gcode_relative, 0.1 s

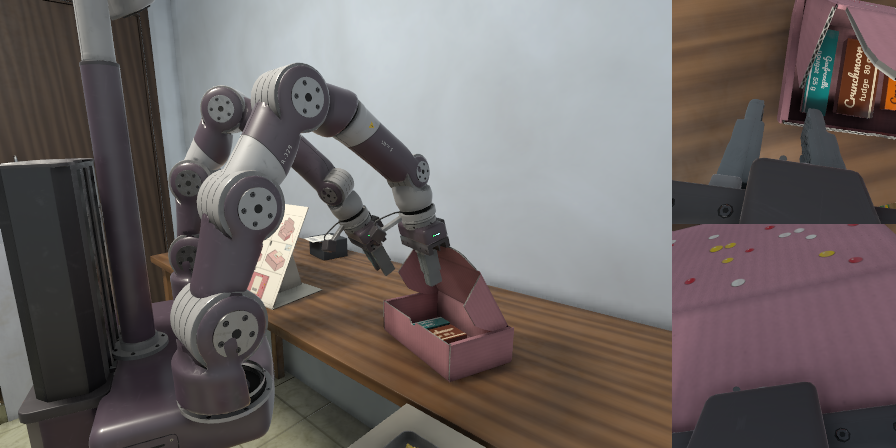R 484 -85 172, 28 1 -96, 0 -100 0, 0. L 453 63 160, 51 0 -86, 0 -100 0, 32. Base. Camera 20 -713 446, 37 91 -20, 92 -38 -3

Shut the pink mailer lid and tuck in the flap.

T1 G91 G1 X-5.0 Y-0.3 Z-4.7 A0.4 B0.4 C0.0 S0.0
T2 G91 G1 X2.3 Y14.0 Z-1.5 A-1.6 B1.8 C-0.8 S39.9
